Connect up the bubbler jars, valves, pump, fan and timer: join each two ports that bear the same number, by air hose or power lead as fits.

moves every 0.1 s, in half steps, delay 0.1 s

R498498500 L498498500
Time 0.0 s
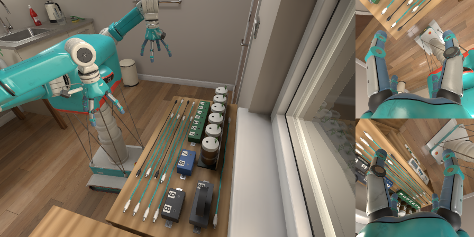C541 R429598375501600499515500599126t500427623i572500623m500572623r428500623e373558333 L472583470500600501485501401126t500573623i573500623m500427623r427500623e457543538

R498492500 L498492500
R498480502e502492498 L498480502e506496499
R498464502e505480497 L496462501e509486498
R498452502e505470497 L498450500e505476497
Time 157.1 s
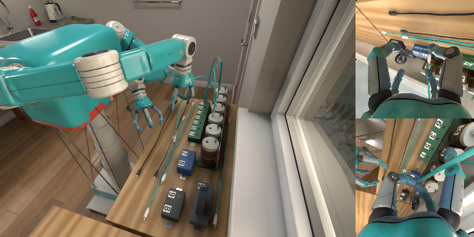C541 R504602397501600503580502439000t500494612i575500622m500508612r424500622e457545340 L469630387532574441477566571073t500543623i544500623m500457623r457500623e482610480

L506504501500500498500t500492500i492500500m500508500r508500500
L514510503t500488500i488500500m500512500r512500500
L523518505503500497500t500488500i488500500m500512500r512500500
L532524505505500497500i492500500
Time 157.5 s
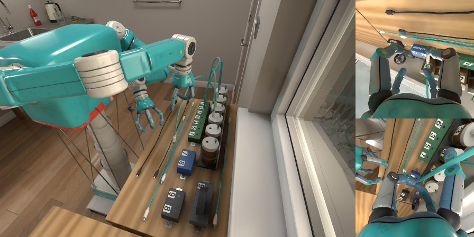C541 R504602397501600503580502439000t500494612i575500622m500508612r424500622e457545340 L472633388533574442478566572052t500533623i534500623m500467623r466500623e483610482

L536528506505500497500t500494498i491500498m500510497r510500497
L538530506505500497500t500497500i498500500m500503500r503500500
L538528503505500497500t500496499i494500498m500507498r507500498
L539526499503500497500t500488496i483500494m500517494r517500494
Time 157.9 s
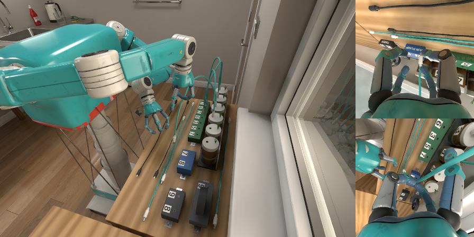C541 R504602397501600503580502439000t500494612i575500622m500508612r424500622e457545340 L480640389535576445479564574040t500527622i528500622m500474622r473500622e483609486

L537520490t500498500i497500500m500503500r504500500
L537514482t500492498i489500497m500511496r511500496
L534508475t500506503i508500504m500490504r491500504
L532506475m500491503r491500503
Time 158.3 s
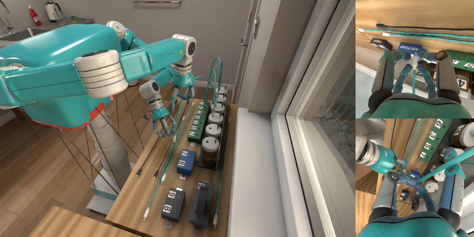C541 R504602397501600503580502439000t500494612i575500622m500508612r424500622e457545340 L489644385535576445479564574024t500520621i518500620m500483620r483500620e484608485

L525506481t500507502e508490483
L515504489
L505500495
L500496498
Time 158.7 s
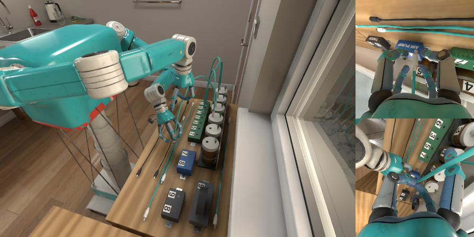C541 R504602397501600503580502439000t500494612i575500622m500508612r424500622e457545340 L493645382535576445479564574040t500527623i526500623m500474623r474500623e485607482

hold
hold
L502498500t500496500i495500500m500504500r504500500
L504500501t500495500m500505500r505500500
Li494500500m500505500r505500500
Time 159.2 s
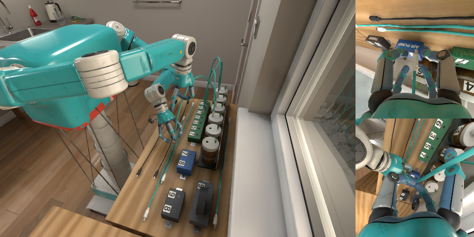C541 R504602397501600503580502439000t500494612i575500622m500508612r424500622e457545340 L493645382535576445479564574036t500525623i524500623m500475623r475500623e485607482

Lt500495500i494500500m500505500r505500500
Lt500495500i494500500m500505500r505500500
Lt500495500i494500500m500505500r505500500
Lt500495500i494500500m500505500r505500500
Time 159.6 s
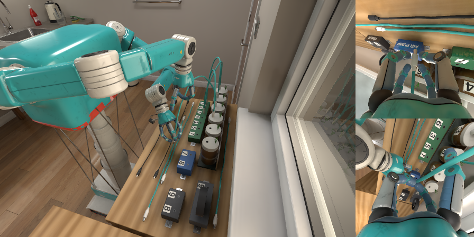C541 R504602397501600503580502439000t500494612i575500622m500508612r424500622e457545340 L493645382535576445479564574024t500519623i518500624m500481623r481500623e485607482

Lt500495500i494500500m500505500r505500500
Lt500495500i494500499m500505500r505500500
Lt500495500i494500499m500505500r505500500
Lt500495500i494500500m500506500r501500500
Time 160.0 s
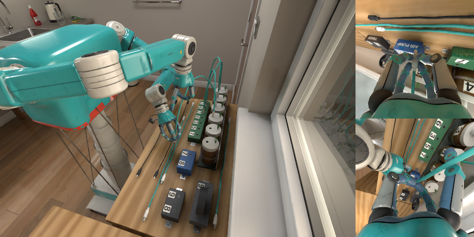C541 R504602397501600503580502439000t500494612i575500622m500508612r424500622e457545340 L493645382535576445479564574014t500513623i512500624m500486624r486500624e485607482

Lt500496498i493500496m500507496r508500496
Lt500488493i481500488m500519488r520500488
Lt500481487i472500478m500528479r530500479
Lt500480486i471500477m500529478r531500477
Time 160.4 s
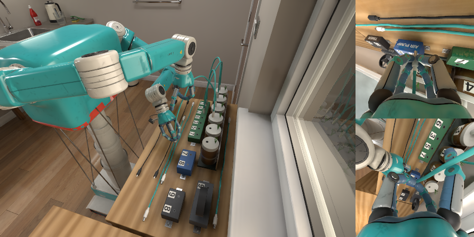C541 R504602397501600503580502439000t500494612i575500622m500508612r424500622e457545340 L493645382535576445479564574008t500511623i509500623m500489623r487500623e485607482

Lm500528479
hold
hold
hold
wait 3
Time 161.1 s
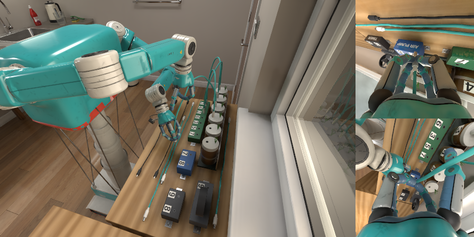C541 R504602397501600503580502439000t500494612i575500622m500508612r424500622e457545340 L493645382535576445479564574007t500510622i508500622m500489622r488500623e485607482

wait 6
Rt500506494i502500499m500489491r498500499
Rt500498497i510500494m500498495r490500495
Rt500489499i516500490m500508498r485500491
Rt500487500m500512499r485500490
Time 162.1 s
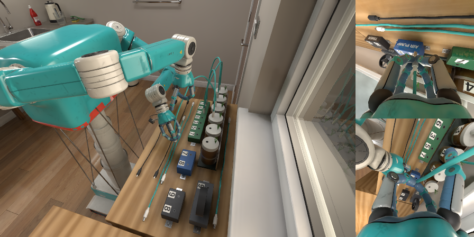C541 R504602397501600503580502439001t500493611i578500621m500507612r421500621e457545340 L493645382535576445479564574007t500510622i508500622m500489622r488500623e485607482

Rt500489501i511500492m500512502r488500491 Li473500478m499527480
hold
Rt500499500i504500497
hold
